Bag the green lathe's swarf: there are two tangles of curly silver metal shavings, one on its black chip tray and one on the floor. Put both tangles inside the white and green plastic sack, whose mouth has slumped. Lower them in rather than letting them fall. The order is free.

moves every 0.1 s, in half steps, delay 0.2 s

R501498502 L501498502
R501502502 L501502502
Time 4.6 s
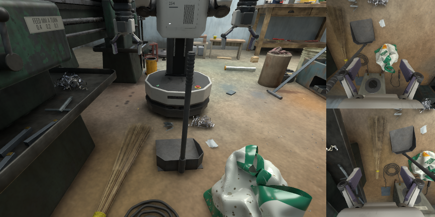C531 R461540429500600500599500490096e467433489 L574532418500600500600500490096e581429481

R501514502e499520496 L501514502e500520496
R501530502e499538496 L500530500e500536496
R500546500e499552496 L500546500e500552496
R500556500e500558494 L500556500e499558492
R499556503e499558492 L501556502e499556492
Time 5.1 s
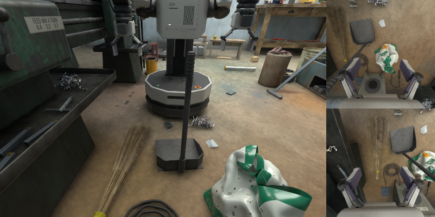C531 R462544430500600500600500490096e467438489 L574536418500600500600500490096e581435480

R499550503e498552494 L499550503e500552494
R501542502e499550496 L499542503e499548496
R501542502e499550498 L501542502e499550498
R500544500e499552498 L501544502e501552497
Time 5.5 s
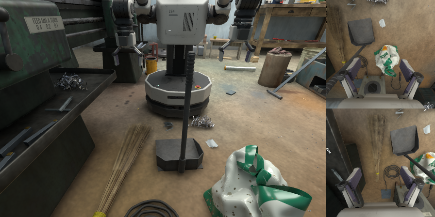C531 R461555430500600500600500490096e467448488 L574547418500600500600500490096e581444480

R500544500e499552498 L501544502e501552497
R500546500e499554496 L501546502e500554496
R501546502e499552498 L500546500e500552496
R501538502e500548500 L500538500e499550498
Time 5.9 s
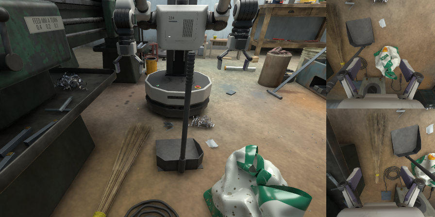C531 R461563429500600500600500490096e467457488 L574556418500600500600500490096e581453480

R501522502e501534502 L500524500e501536502
L501508502
hold
hold
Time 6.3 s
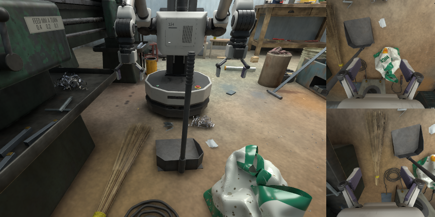C531 R461570430500600500600500490096e467463489 L574562418500600500600500490096e581460481

hold
hold
L488512492497506510489
L473528480496514523500
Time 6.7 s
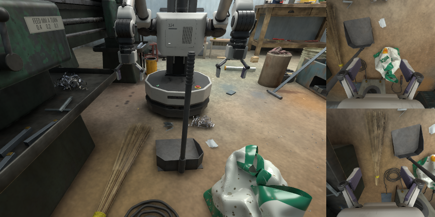C531 R462570430500600500600500490096e467463489 L574562418500600500600500490096e581459481

L460550461490522538500
L454564445483526547500
L457576424470528552500
L470582407459526551500
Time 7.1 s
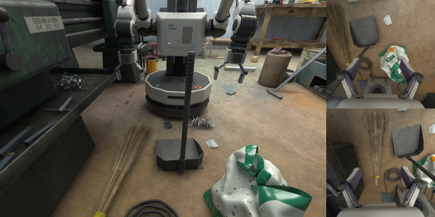C531 R461570430500600500600500490096e467463489 L568570412480598496596519477085e585467474

L495586395449522542500
L522588394443512532500
L551588402442504517500
L572588413446498503500
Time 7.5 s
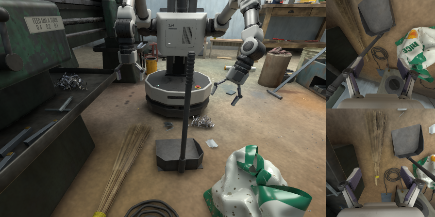C531 R462570430500600500600500490096e467463489 L564584396454586479584535458085e594486463

L591584428452492492500
L598584442458490484500
L597578458465488481500
L590568471473490480500
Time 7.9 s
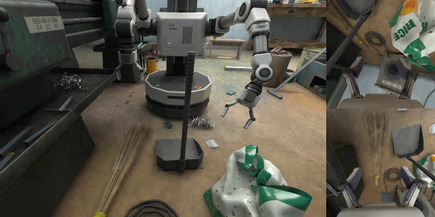C531 R462570430500600500600500490096e467463489 L578601380453574453584521449085e603504458

L573552484482490481500
L554536491488492485500
L528518496
hold
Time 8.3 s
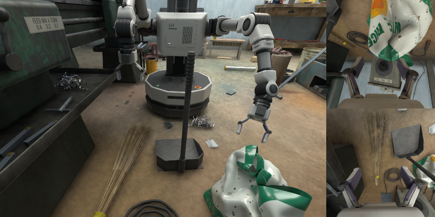C531 R462570430500600500600500490096e467463489 L595614374465571439588502452085e608514458

hold
L501498502
hold
hold
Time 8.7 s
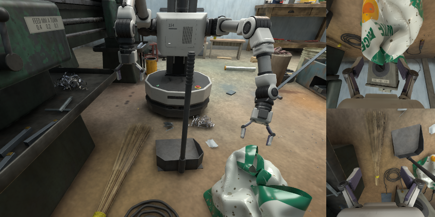C531 R462570430500600500600500490096e467463489 L596615374467571438588500453085e608515458

hold
L499496503
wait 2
L499496503
hold
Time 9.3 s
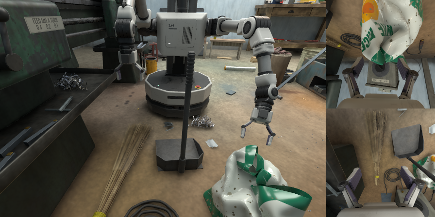C531 R462570430500600500600500490096e467463489 L596615374467571437588500453085e609515458

hold
L495508491
L489518481
L485526471
L484526470
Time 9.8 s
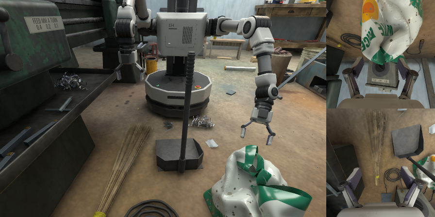C531 R462570430500600500600500490096e467463489 L596616373467571438588500453085e607518457

L484526468
L484528470
L485526471497500499500
L487520477
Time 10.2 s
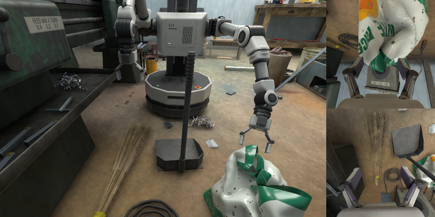C531 R462570430500600500600500490096e467463489 L592622366467571438588501453085e604529457

L493510486
hold
hold
hold
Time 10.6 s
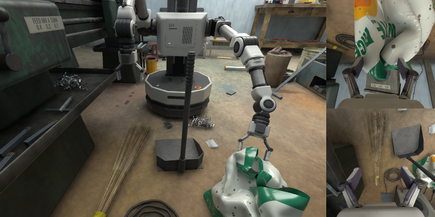C531 R462570430500600500600500490096e467463489 L591625363467571437588500453085e602537458

hold
hold
L501498502500500500460
L501498502500498500460
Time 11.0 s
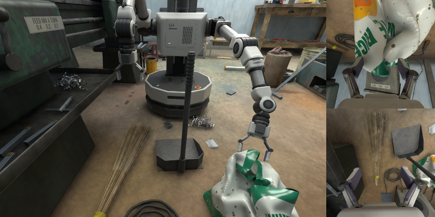C531 R462570430500600500600500490096e467463489 L591625363467570437588500453085e602537458

L501498502500498500460
L499496503500500500460
L499496503500500500490
L500498504500500500490
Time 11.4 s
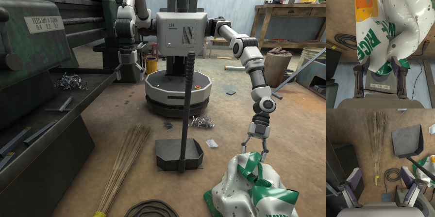C531 R462570430500600500600500490096e467463489 L591626362467571437589500454039e602538458

L500498504500500500490
L499496503500500500490
L501496502500500500490
L501496502500500500490
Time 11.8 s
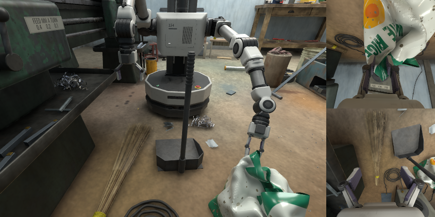C531 R462570430500600500600500490096e467463489 L591626363467571437589500454025e602538458

L500498504500500500490
L499498503500500500493
L499496503500500500494
hold
